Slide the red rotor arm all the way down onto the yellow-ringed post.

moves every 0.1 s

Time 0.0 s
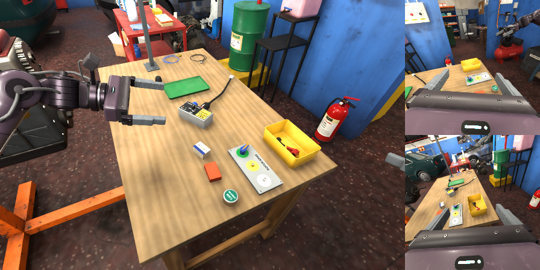C545 R607582321466534588594512532110e611591196 L474574355595525519515516402110e384587277

R500499499 L499499499
Re499505505
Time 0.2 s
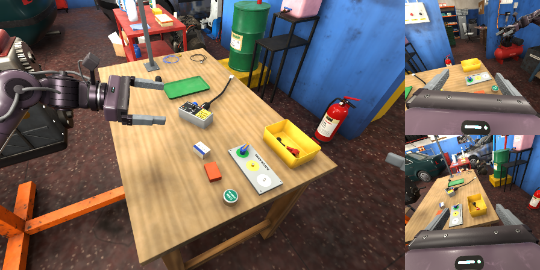C545 R607582321466534588594512532110e611591196 L474574356595525518515516402110e384587277

Re496513511
Re494518516 L500500499
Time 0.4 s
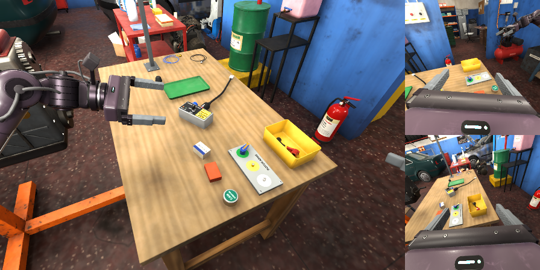C545 R607582321466534588594512532110e610594198 L474574356595525518515516402110e384587277

Re493518518
R499500499e493518519
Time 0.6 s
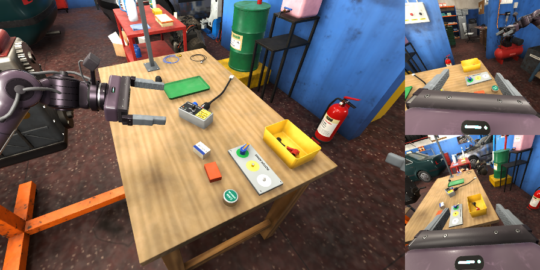C545 R607582321466534588594512532110e609598202 L474575356595525518515516402110e384587277

Re492517520
R499499499500500500460e492516522
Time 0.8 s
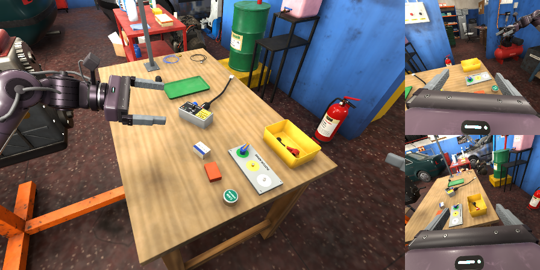C545 R607582321466534588594512532110e607602206 L474575356595525518515516402110e384587277

R497501503498499498460e502503514
R495505510496497496460e516484503
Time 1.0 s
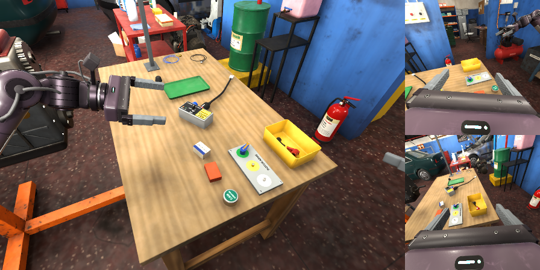C545 R606583322465536586594511533110e607603209 L474574356595525518515516402110e384587277

R492509518493495493500e529466501
R489513524490493491500e534457510
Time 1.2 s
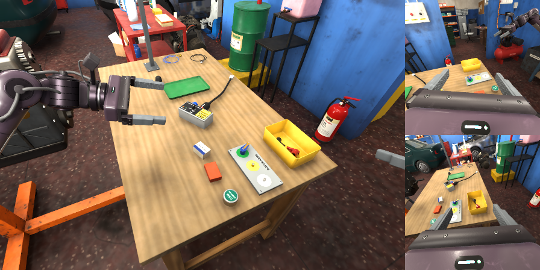C545 R604585327464544582593508537088e613596209 L474574356595525518515516402110e384587277

R488514526489493491460e531456520
R489513525490494491460e525460526
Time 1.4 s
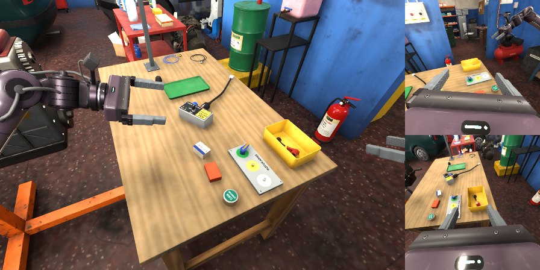C545 R602589333463553576591505541060e619587213 L474575356595525518515516402110e384587277

R490512522491494491500e519464528
R492510519492495492500e513470528 L499499498
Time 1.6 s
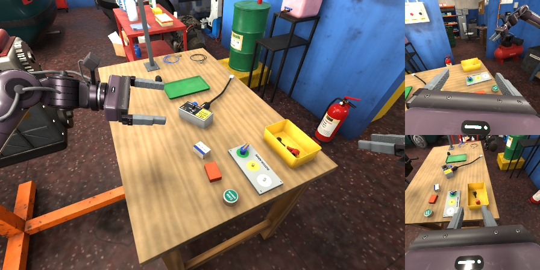C545 R600592338463561570589502545041e624579219 L474575355595525518515516402110e384587277

R494509516493496493500e508477529
R494510516493496493500
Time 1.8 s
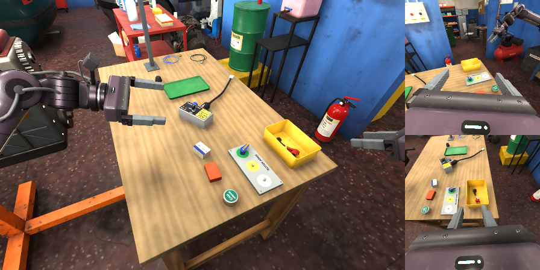C545 R599594342465567566588500548041e626573225 L474575355595525518515516402110e384587277

R492512520491495492500
R489516525490493491500e491497556
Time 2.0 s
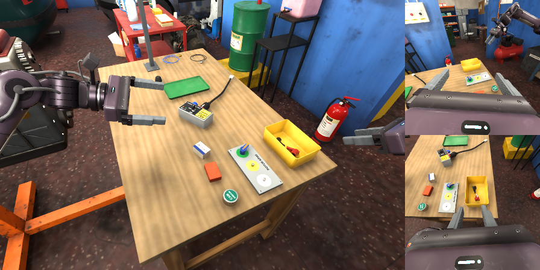C545 R597597347466573559585498552041e624574236 L474574355595525519515516402110e384587277

R488519527489492490500e489487556
R488520526488492489500e485483555
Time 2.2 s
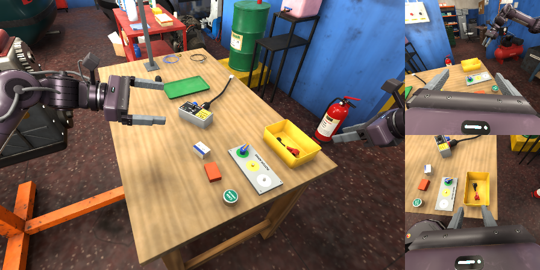C545 R594602353468581550582497557041e622571247 L474575355595525519515516402110e384587276

R488523526489492489500e481481554
R489526526489493489500e478476550
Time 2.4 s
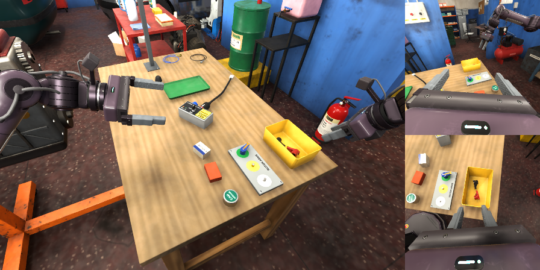C545 R592608359472587540578496563041e619567258 L474574355595525518515516402110e384587276

R490530525489493489500e473475548
R491533525489493490500e465476548
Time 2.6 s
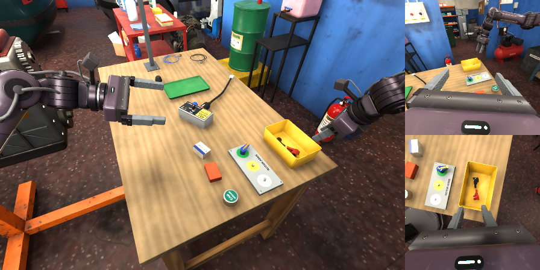C545 R590615365477592531574495568041e613562269 L474574355595525518515516402110e384587276

R491533523490494491500e458480548
R492530521491495491500e450482545
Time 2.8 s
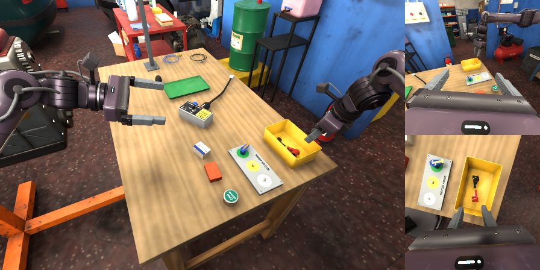C545 R588622370482596522570496571041e604557279 L474574355595525518515516402110e384587276

R494523515494496493500e454488536
R497513510497497495500e461494525
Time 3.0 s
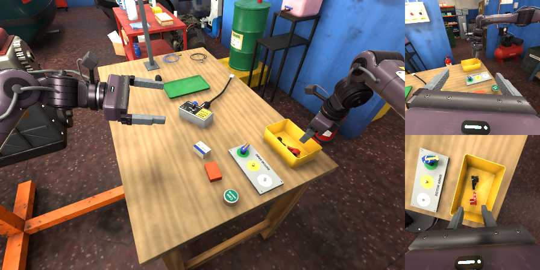C545 R587626373487597518568496573041e595554286 L474575355595525518515516402110e385587276

R498507503e475498515
Re487500507 Le501502503
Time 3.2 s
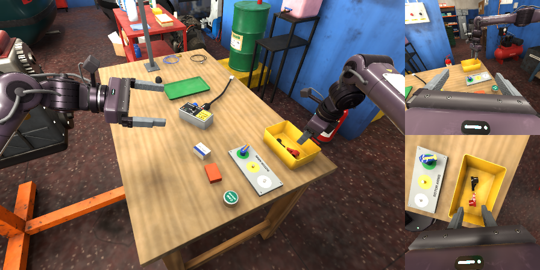C545 R587629375488598517567495574041e590555289 L474576355595525518515516402110e385587275

R501501497500500500500
hold
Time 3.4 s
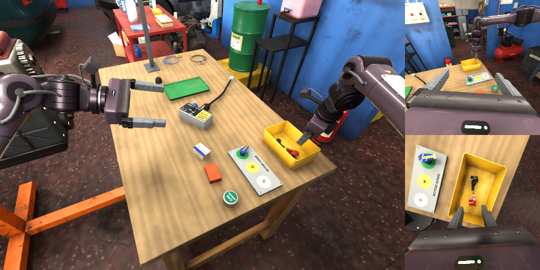C545 R587630375488598517567495574041e589555290 L474576355595525518515516402110e385588276

hold
hold
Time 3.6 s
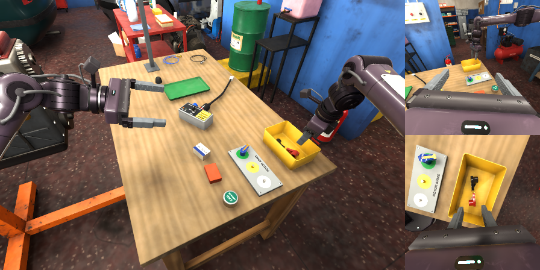C545 R587630375488598517567495574041e589555290 L474576355595525518515516402110e385588276

hold
R500499496
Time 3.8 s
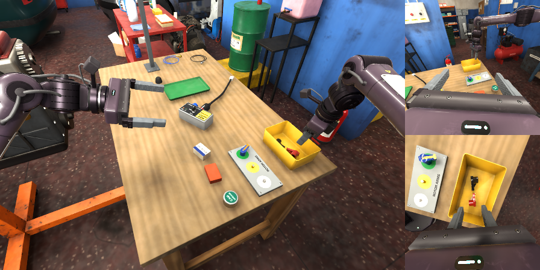C545 R587629375488598517567495574041e589555290 L474576355595525518515516402110e385588276

R499499494
hold
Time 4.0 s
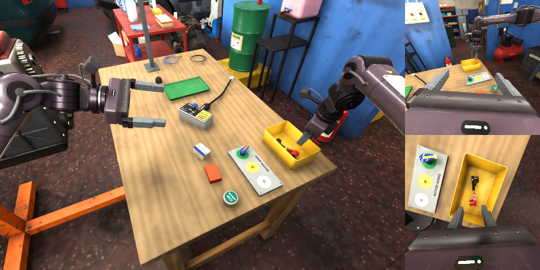C545 R587629374488598517567495574041e590555289 L474576355595525518515516402110e385588276

hold
R500499497
hold
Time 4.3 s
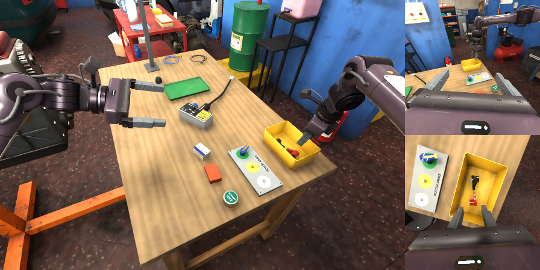C545 R587629374488598517567495574041e591555289 L474576355595525518515516402110e385588276

Le501505505
R500505498
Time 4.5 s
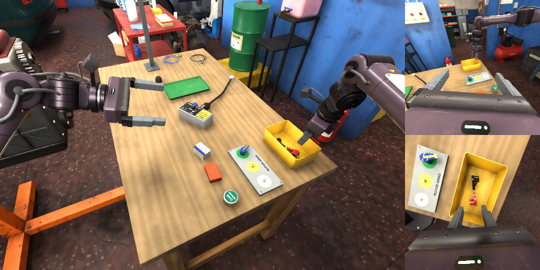C545 R587628374488598517567495574041e591554289 L474575355595525518515516402110e385587276

R501512499
R501520500501500500500e494503503
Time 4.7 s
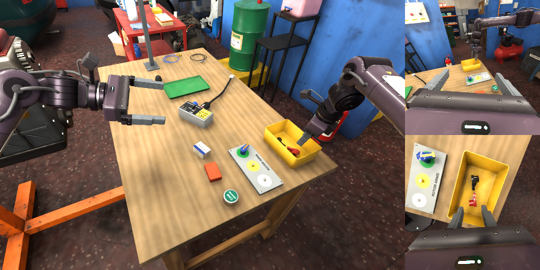C545 R587631375488598517567495574041e590555289 L474574355595525518515516402110e385587276

R501529499e493507502
R501530500501501499500
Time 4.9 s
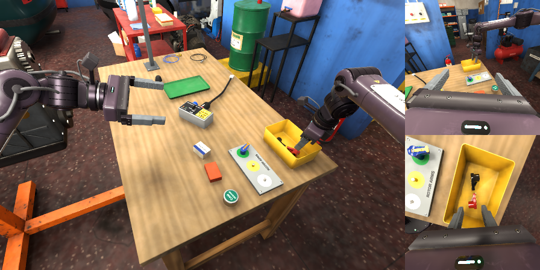C545 R587638375488598518567495574041e590556289 L474574355595525518515516402110e385587277

R500529501
R499523500501500500500
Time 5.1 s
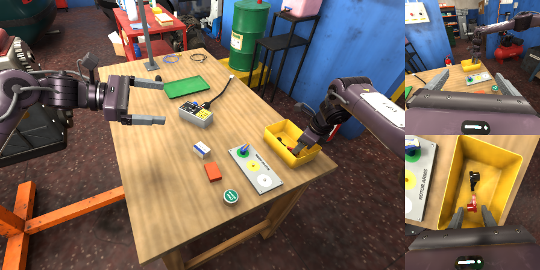C545 R587644375489598518568494573041e587559290 L474574355595525518515516402110e385587276

R499517499
R499512498
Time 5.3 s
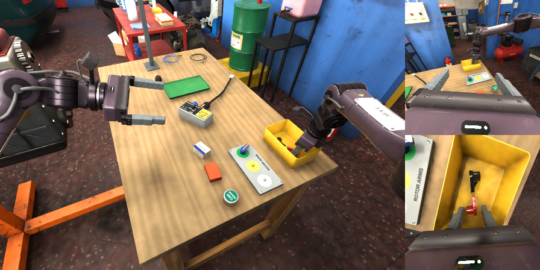C545 R587648376488598518568494574041e585562291 L474574355595525518515516402110e385587276

R500509498
R500505498
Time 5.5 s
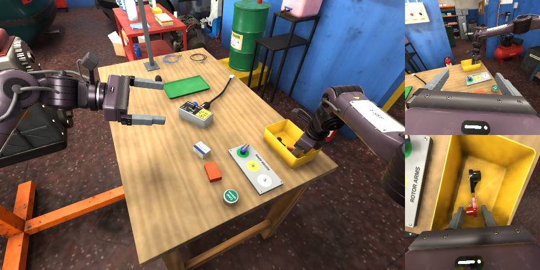C545 R587650376488598519567494574041e583563292 L474574355595525518515516402110e385587276

R500501497
hold
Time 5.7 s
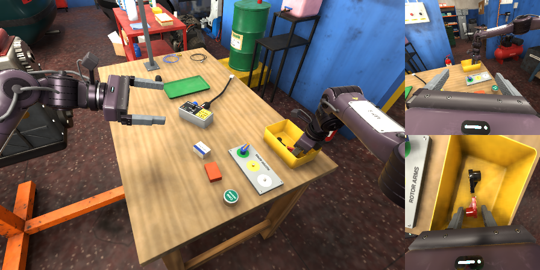C545 R587650376488598519567494574041e582563292 L474574355595525518515516402110e385587276

R500499496500500500460
hold
